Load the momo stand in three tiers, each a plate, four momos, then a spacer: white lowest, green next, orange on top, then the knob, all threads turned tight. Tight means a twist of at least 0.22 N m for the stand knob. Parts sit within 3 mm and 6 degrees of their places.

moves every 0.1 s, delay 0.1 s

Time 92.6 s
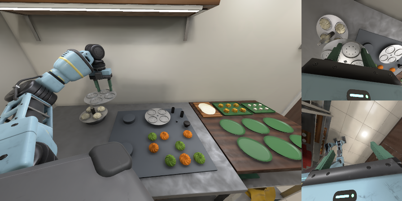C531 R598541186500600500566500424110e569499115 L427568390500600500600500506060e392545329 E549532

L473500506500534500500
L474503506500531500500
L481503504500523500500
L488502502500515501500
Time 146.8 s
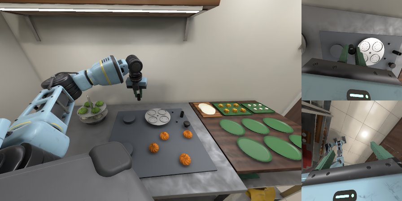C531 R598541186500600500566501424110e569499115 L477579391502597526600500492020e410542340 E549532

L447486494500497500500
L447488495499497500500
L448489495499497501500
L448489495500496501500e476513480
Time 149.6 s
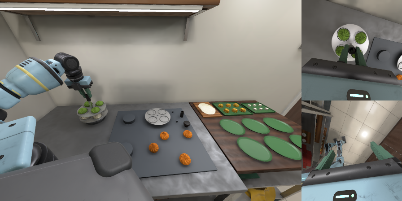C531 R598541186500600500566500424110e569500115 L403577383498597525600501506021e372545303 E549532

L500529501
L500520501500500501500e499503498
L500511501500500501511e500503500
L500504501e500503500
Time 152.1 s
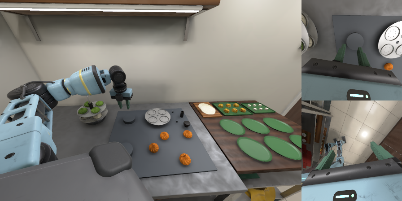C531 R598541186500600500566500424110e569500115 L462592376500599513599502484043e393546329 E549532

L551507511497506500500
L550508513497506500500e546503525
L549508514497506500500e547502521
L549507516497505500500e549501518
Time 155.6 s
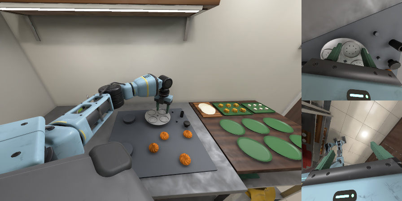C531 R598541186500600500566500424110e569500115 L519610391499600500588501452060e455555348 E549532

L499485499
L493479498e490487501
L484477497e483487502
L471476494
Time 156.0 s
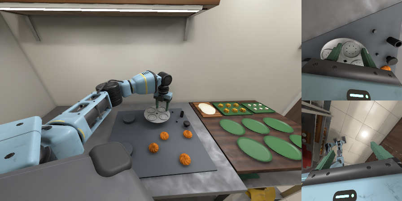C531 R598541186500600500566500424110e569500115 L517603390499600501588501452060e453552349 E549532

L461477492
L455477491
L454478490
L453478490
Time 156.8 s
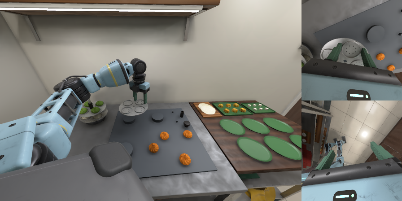C531 R598541186500600500566501424110e569500115 L480584383500600501588501452060e418546344 E549532

L453478490
L453478490499501501500
L453478490
L453479492
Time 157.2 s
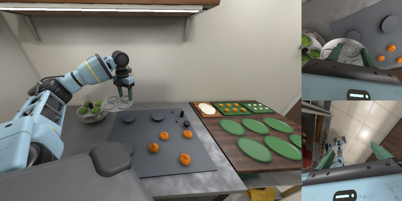C531 R598541186500600500566501424110e569500115 L459575378499600500587501451060e403545337 E549532

L453481495
L456486500
L461490504
L462493510
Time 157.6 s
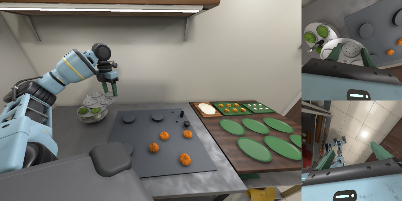C531 R598541186500600500566501424110e569500115 L440567377499600500587501451060e392545329 E549532

L459496517
L457500523
L460504529
L467507529
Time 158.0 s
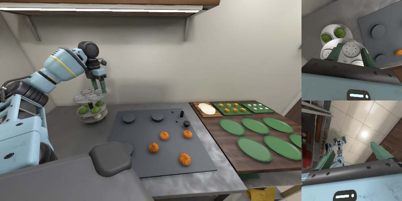C531 R598541186500600500566500424110e569500115 L422566386499600499587501451060e388544325 E549532

L478506522
L487503513
L495501505
hold
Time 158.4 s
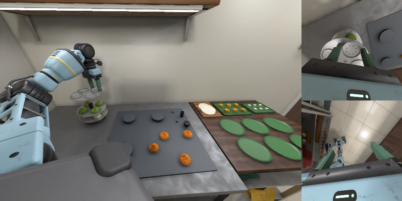C531 R598541186500600500566500425110e569500115 L413568394499600500587501451060e390544327 E549532

hold
L500502500499500500500
L499505500
L499507500
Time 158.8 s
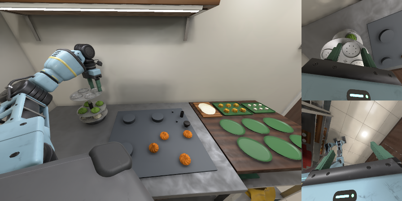C531 R598541186500600500566500424110e569500115 L413569394499600499587501451060e390544327 E549532

L499508499
L500509499
L500509499
L500509500
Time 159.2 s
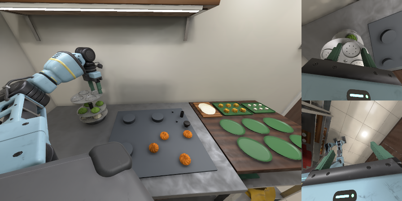C531 R598541186500600500566500424110e569500115 L413573394499600499587501451060e389543326 E549532

L500510500
L500512500
L500514500
L500516500
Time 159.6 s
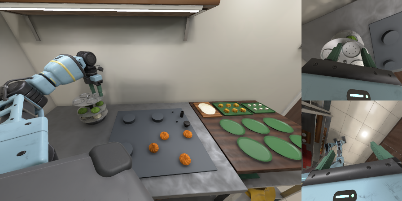C531 R598541186500600500566500424110e569500115 L413578394499600499587501451060e387543324 E549532

L500517500
L500512500
L500507500500500500510
L500503500500500500508
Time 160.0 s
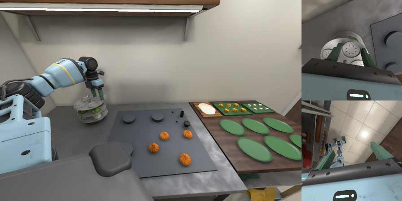C531 R598541186500600500566500424110e569500115 L413584394499600499587501451062e386543323 E549532

hold
hold
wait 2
L501493500
L504486499
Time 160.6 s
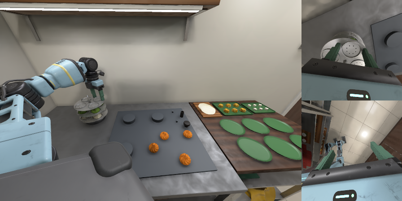C531 R598541186500600500566500424110e569500115 L413585394499600499587501451068e386543323 E549532

L515487495
L528491490
L539494486
L546496484500499500500
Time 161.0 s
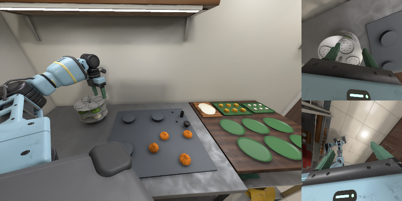C531 R598541186500600500566500424110e569500115 L419580391499600499587501451068e387543324 E549532

L549500483
L549503482500500500488
L549505482
L549506483
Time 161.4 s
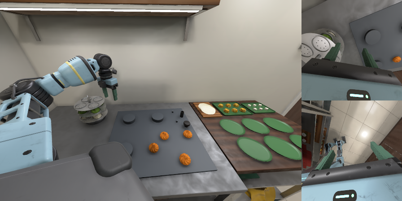C531 R598541186500600500566500424110e569500115 L440580384498600500588501452068e391544328 E549532

L549508483499499499500
L548510483
L548510483
L549510483500500500500
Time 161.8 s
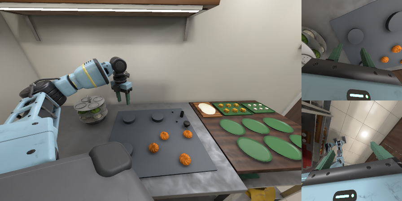C531 R598541186500600500566500424110e569500115 L461583376499600499588500453056e399547335 E549532

L549511483e529505517
L548511483500499500500e530506515
L548510483
L548511483
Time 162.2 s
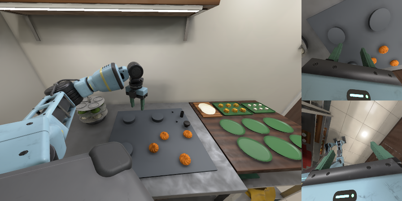C531 R598541186500600500566500425110e569500115 L482588368499600499588501453056e413550342 E549532

L549511483
L549511483
L548511483
L548511483501499499500e541507505
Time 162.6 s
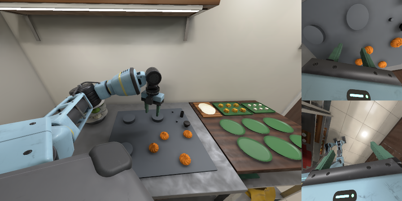C531 R598541186500600500566500424110e569500115 L503592361499600499588501453056e430554347 E549532

L548511483e543504503
L548510483
L549511483
L549511483
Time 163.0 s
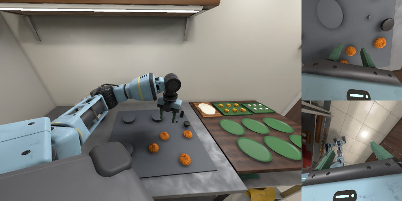C531 R598541186500600500566500424110e569500115 L524597353499600500589501454056e449557349 E549532

L547511483
L543509484500499500500
L533507488
L521505493
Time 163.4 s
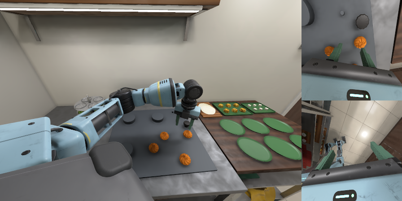C531 R598541186500600500566500424110e569500115 L545602346499600500589501455056e469560345 E549532

L509502497
L502500499
hold
L500500500
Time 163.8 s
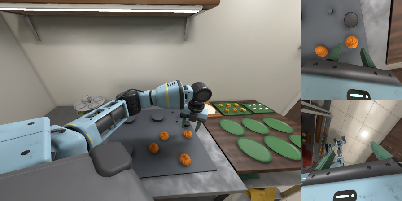C531 R598541186500600500566500424110e569500115 L550603344499600500589501455056e475560343 E549532

L500501500
L500506500
L500513501
L500521501e497506500
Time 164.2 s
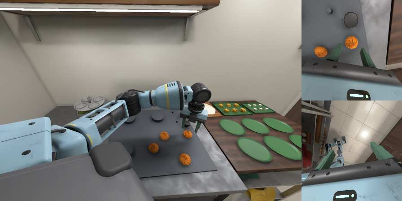C531 R598541186500600500566500424110e569500115 L550605344499600500589501455056e474561343 E549532

L500525501500500499497
L500522500
L500514500500500500497
L500507500
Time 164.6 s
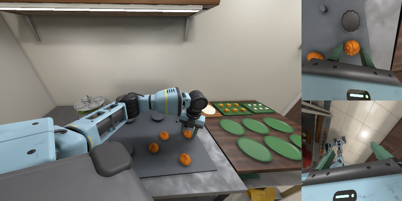C531 R598541186500600500566500425110e569500115 L550614344500600500589500455050e473564343 E549532

L500502500501500500497
hold
L500500500500500500497
hold
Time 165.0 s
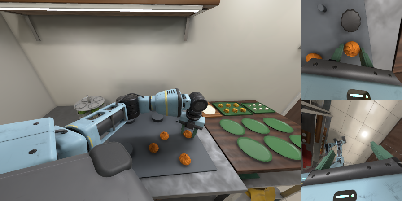C531 R598541186500600500566500424110e569500115 L550615344500600501589500455047e473565343 E549532

hold
hold
hold
hold
L500500500500500500497
L500500500500500500496
L500500500500500500509
L500500500500500500497
L500500500500500500509
hold
L500500500500500500509
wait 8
L500492500
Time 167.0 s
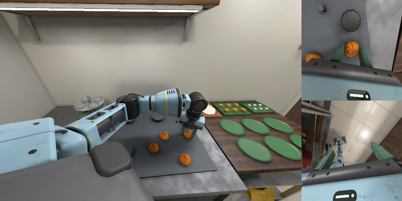C531 R598541186500600500566500424110e569500115 L550615344500600501589500455043e473565343 E549532

L499484500
L491480503
L481481507
L468483512
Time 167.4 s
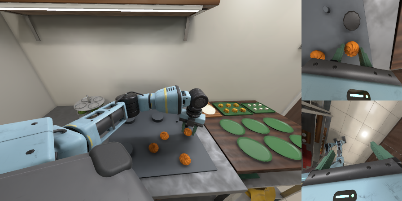C531 R598541186500600500566501424110e569500115 L549610345500600501589500455043e472563344 E549532

L458486516
L453488518e454490509
L451488519
L450488519
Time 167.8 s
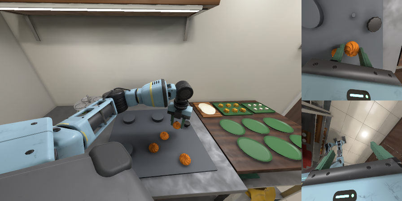C531 R598541186500600500566501424110e569500115 L532603351500600501589500455043e456560348 E549532

L450488518
L451489518
L451488519
L451488519
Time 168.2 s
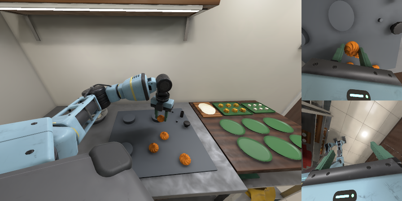C531 R598541186500600500566501424110e569500115 L511598359500600501589500455043e436556348 E549532

L451488518
L451489518
L451489518
L452488518
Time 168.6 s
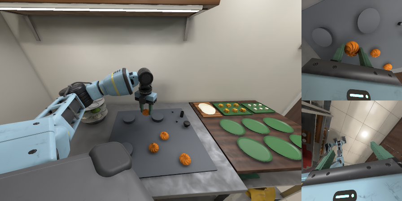C531 R598541186500600500566501424110e569500115 L489593367500600500589500455043e417552344 E549532

L451488519
L451489518
L451488518
L451488518
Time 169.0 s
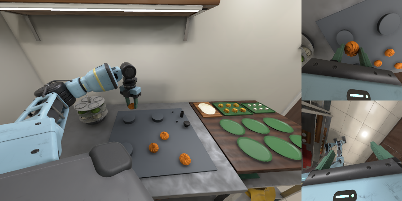C531 R598541186500600500566501424110e569500115 L468588375500600500589500455043e403548337 E549532

L451488519
L452489519
L451489518
L451489518
